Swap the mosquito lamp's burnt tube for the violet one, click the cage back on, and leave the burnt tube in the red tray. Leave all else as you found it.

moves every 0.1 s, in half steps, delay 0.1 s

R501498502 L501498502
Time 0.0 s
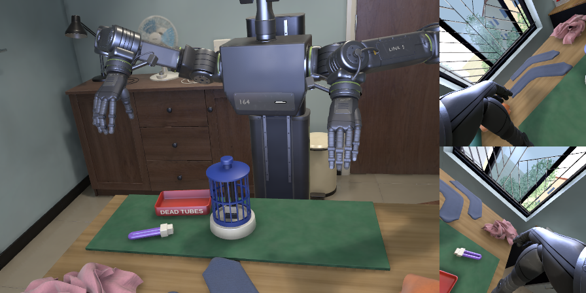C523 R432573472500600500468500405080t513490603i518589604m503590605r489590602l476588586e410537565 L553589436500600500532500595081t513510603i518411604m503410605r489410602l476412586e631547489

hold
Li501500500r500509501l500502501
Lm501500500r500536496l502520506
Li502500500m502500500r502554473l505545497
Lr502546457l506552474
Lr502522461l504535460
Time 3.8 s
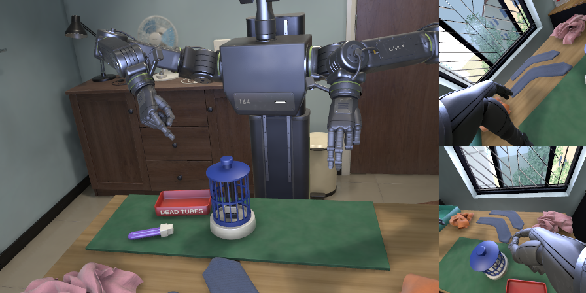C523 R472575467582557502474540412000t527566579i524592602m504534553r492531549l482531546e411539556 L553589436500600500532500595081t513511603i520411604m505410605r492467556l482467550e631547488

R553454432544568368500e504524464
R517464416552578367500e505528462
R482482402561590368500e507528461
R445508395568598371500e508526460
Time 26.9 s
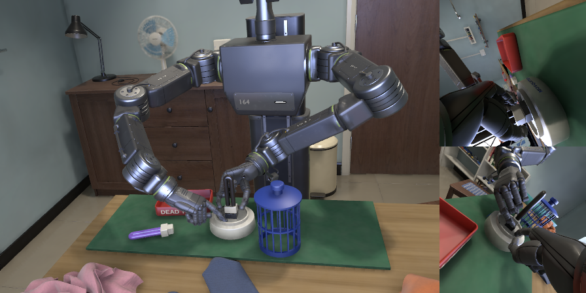C523 R475637450513599497597487479000t527565580i525602597m504534553r492531549l482531546e429576522 L495628457479547414597500477028t513489605i513433605m505463562r492466555l482467550e586567467

Ri499478508 Lt500488500i500512500
Ri499477508 Lt500488500i500511500
Ri499476508 Lt500498500i500503500
Ri498474508 Lt501487497i502511497m500500499r500500499l500500499
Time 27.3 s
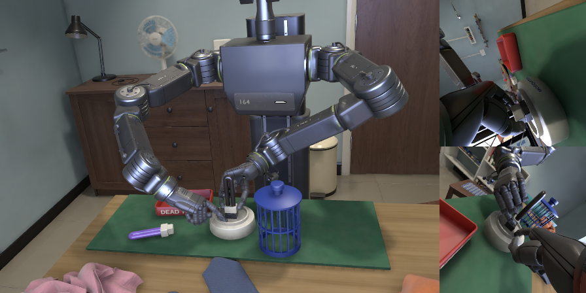C523 R475637450513599497597487479000t527565580i525600598m504534553r492531549l482531546e429576522 L495628457479547414597500477016t513481605i513442605m505463562r492466555l482467550e586567467

Ri498473508 Lt503474490i504524490m500500497r500500497l500500498
Ri498472508 Lt504466485i505531485l501500498
Ri498471508 Lm500500497l501500498
R499522503i497470508 Lt503465484i504533484m500500497r500500498l501500498
Ri497469508 Lr500500498
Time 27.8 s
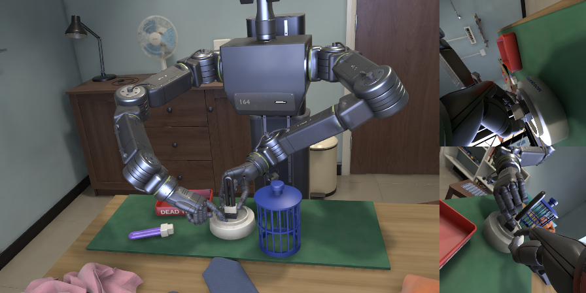C523 R475637450513599497597487479000t527565580i525599599m504534553r492531549l482531546e429576522 L495628457479547414597500477013t513479604i513443605m505463558r492467552l483467547e586567467

Ri497468508 L500492500m500500497r500500498l500500498
Ri497467508 L500486500r500500498l500500498
Ri497466507 L498480501
L498474501m500500498r500500498l500500498
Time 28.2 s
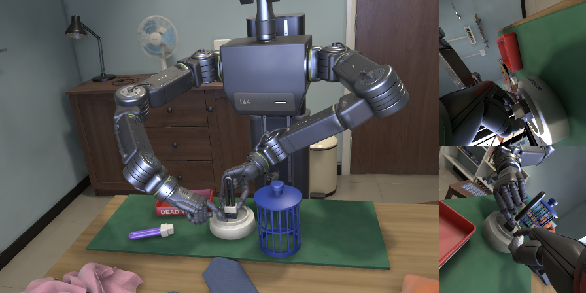C523 R475636450513599497597486479000t527565580i526599599m504534553r492531549l482531546e429576522 L495628457479547414597500477013t514479604i514443605m505463555r492467550l482467545e586567467

Ri496467507 L501470502
L500470500
L499478498m500499499r500499499l500499499
hold
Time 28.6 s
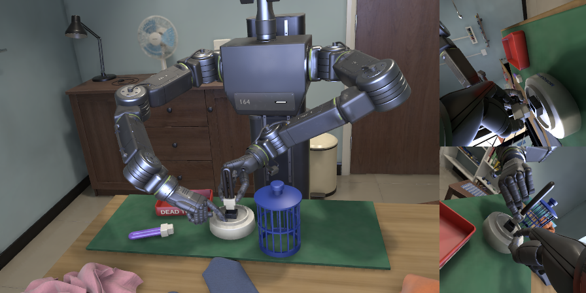C523 R475636450513599497597486479000t527565580i525598600m504534553r492531549l482531546e429576522 L495622457479547414597500477013t512478604i514443605m505463554r492467548l482467544e587563467

hold
Ri496467506
Lt505466484r499499499l500499499
Ri496466506
hold
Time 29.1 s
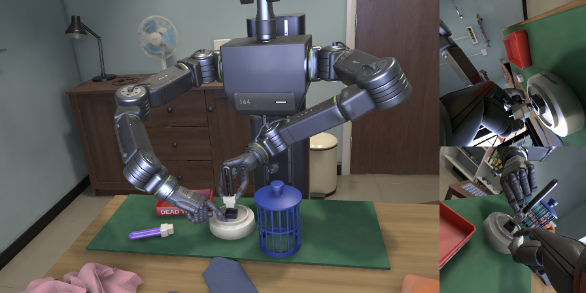C523 R476636450513599497597486479000t527565580i525597600m504534553r492531549l482531546e429576522 L495621457479547414597500477013t512478604i513442605m505462553r492465547l482465543e588562467

hold
L497502499
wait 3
L496486501500498500500t505469487i505531486r500499500
L491476504505494502500t505473490i504527489e491478499
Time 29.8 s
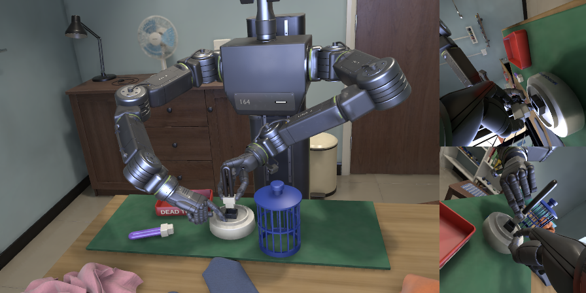C523 R476636450514599497597486479000t527565580i525597600m504534553r492531549l482531546e429576522 L495622457479547414597500477013t513478604i513442605m505462553r491465547l482465543e587563467

L480476510521484511500t503476492i503524491
Ri496465506 L468488517540472521500t502478493i504522493
Ri497467506 L457500523554464529500t500480493i504520493
L452506527559460531500t499481494i503519494
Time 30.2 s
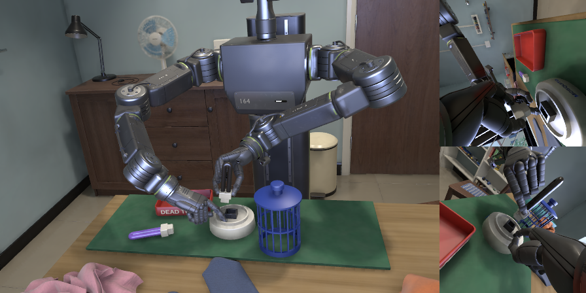C523 R476636450513599497597486479000t527565580i525597600m504534553r492531549l482531546e429576522 L490619459485560422599513491014t515479604i513442605m505462553r491464547l482465542e583563467

L449508528560458533500i502518494e455540500
R495524504i496465506 L444510532560458533500t500483495e451542501
R501518504 L440512534560460533500i503517495e449552507
R507510502i496467506 L437514537559460531500e448556509
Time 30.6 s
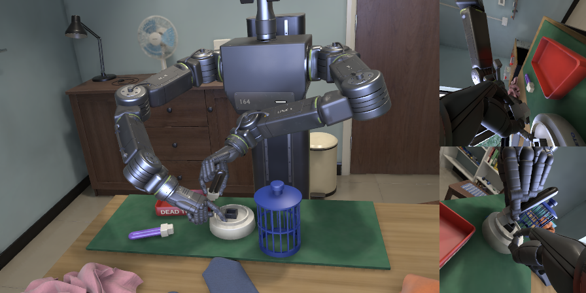C523 R476636450514599497597486479000t527565580i525597600m504534553r492531549l482531546e429576522 L483621464489580441594528519014t514479604i512442605m505462553r491464547l482465542e578568467

R515502499 L437514537559460531500e449558513
R521494498i496467505 L437516537559458531500t500484496e448558516
R518484497 L439516536560458533500i502516495
R510476498 L440516538560458533500
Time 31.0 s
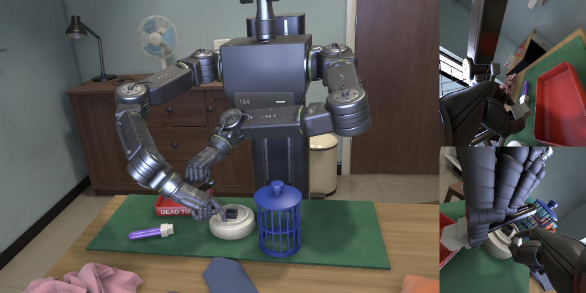C523 R479634449511599498597489479000t527565580i523582605m504534553r492531549l482531546e430574520 L470624472483594472578531555015t513480604i513443605m505462553r491464547l482465542e567580470

R489464504i497478501 L443516537560458533500
R471454509500502504500i499488499 L447516535560460533500
R455452511504512500500i499493500 L455514532558460534500
R450462510509522495500i501509500 L459514528557460532500e479556529
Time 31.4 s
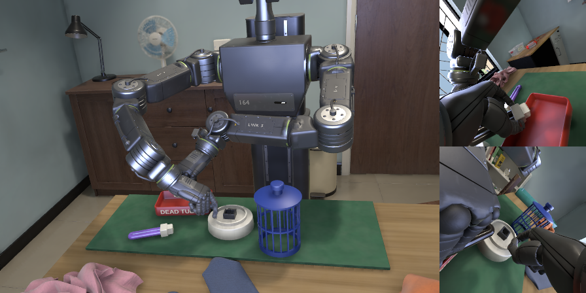C523 R475627450509600498597491478000t528563581i521566606m504534553r492531549l482531546e427570523 L460627479468595501556519581015t513480605i512443605m505462553r491464547l482465542e560592474

R452480508515540490500i502518499 L466512524551462527500
R453496505520554484500i502518498e470496533 L473510519543468524500
R450508504523564481500i502513497e470502533 L483508513528480517500
R448514503524566480500i501508498e471504537
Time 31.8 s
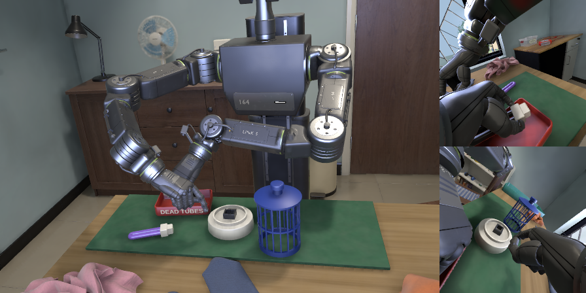C523 R468625451516599504589488455000t527565580i523584605m504534553r492531549l482531546e423569527 L455629483454587516539503592015t513480605i512443605m505462553r491464547l482465542e558598478

R446514504524566480500i501507497e472504539
R442516505524566480500e474502533 L503498501
R442516505524568480500
R443516507524568480500
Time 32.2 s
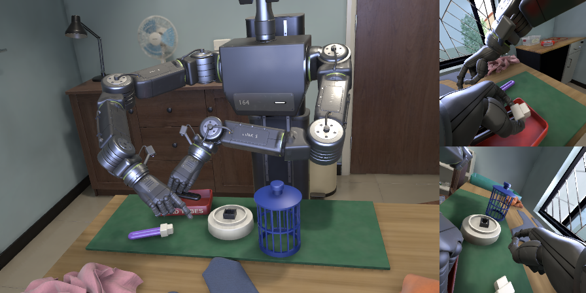C523 R457628452532594509559488420000t527565580i524592602m504534553r492531549l482531546e417569535 L454629483451585518536501593015t513480605i512443605m505462553r491464547l482465542e558600479

R446516506524568480500
R451514506524566480500
R461510504521558481500
R470508505518548485500
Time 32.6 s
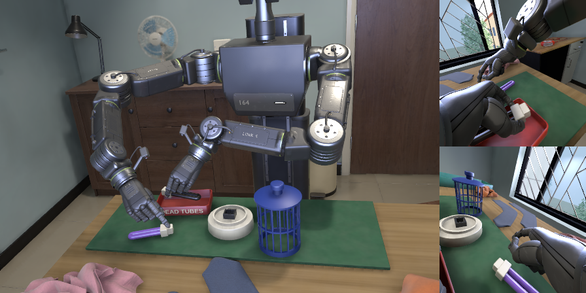C523 R449631452547588507523496403000t527565580i524592602m504534553r492531549l482531546e413568540 L454629483451585518537501593015t513480605i512443605m505462553r491464547l482465542e558600479

R482504505512532491500
hold
hold
hold
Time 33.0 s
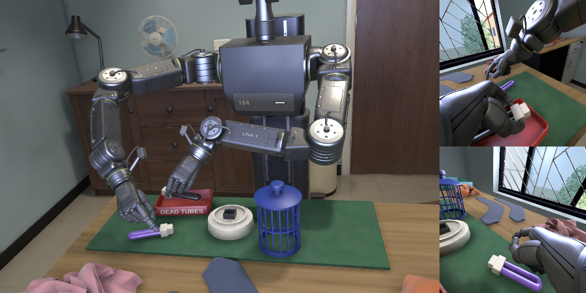C523 R446631452551586505509500400000t527565580i524592602m504534553r492531549l482531546e412566542 L454629483451585518537501593015t513480605i512443605m505462553r491464547l482465542e558600479

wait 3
R504498500 L503498503
L506496504t500483495
R504498500
hold
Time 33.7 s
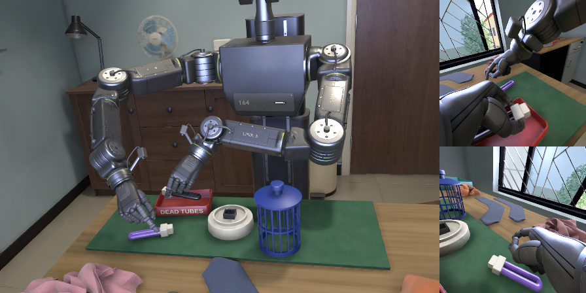C523 R447631452551586505509500400000t527565580i524592602m504534553r492531549l482531546e412566542 L455629483451585518537501593015t512480604i512443605m505462553r491464547l482465542e558600479

hold
hold
Rt500496505i498500501m500500501
Rt498477520i495499502m501500503r500501501
Rt492452527i491498502m501501506r500501503l500501501
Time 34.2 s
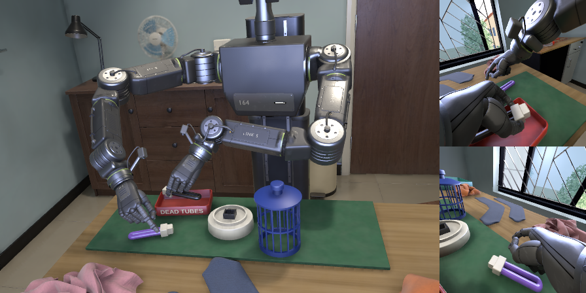C523 R447631452551586505509500400000t527564582i523593602m504534554r492531549l482531546e412566542 L455629483451585518537501593015t512480604i512443605m505462553r491464547l482465542e558600479

Rt489434520i492496502m501501506r500502505l500501502
Rt487443506i493497501l501500502
Rt491464497m500502504r500501504l501501503
Rr500501502
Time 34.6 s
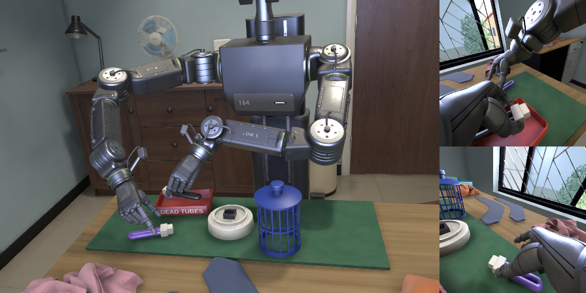C523 R447631452551586505509500400050t516499606i514589604m505535560r492533554l482532548e412566542 L455629483451585518537501593015t512480604i512443605m505462553r491464547l482465542e558600479

hold
Rt499504501i500498501 L503500501
R503500501t500511501i500493501 L500512500
R502502499500498500500t500515501i500488501 L500526500502500499500
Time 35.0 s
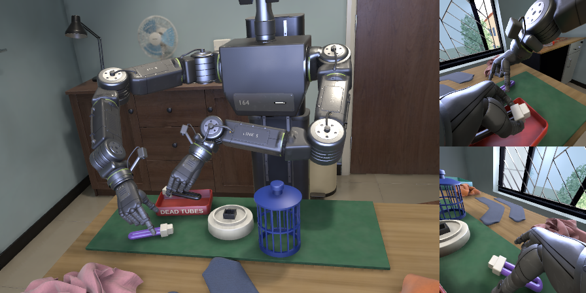C523 R447631452551586505509500400057t513492604i513588604m505537562r492534555l482533550e412566542 L455629483451585518537501593015t512480604i512443605m505462553r491464547l482465542e558600479

Rt500512500i500488501 L500536500
Rt500510499i500488500 L500538500
R503498501t500503500i500494500 L502534499
Rt500503500i500499500 L503526501e502506506
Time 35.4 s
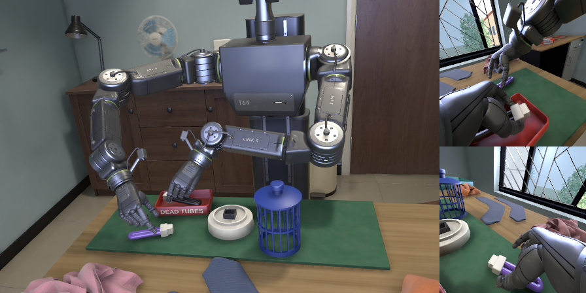C523 R447632452551586506510500401034t513508604i513573605m505537562r492534555l482533550e413567541 L454635483452585519537500593015t512480604i512443605m505462553r491464547l482465542e559603481

Rt500502500i500497500 L503516503
R503498501t500506500i500494500m500500499 L503508501
Rt499500500i500499500m500500499
Rt500503500i500497500m500500499
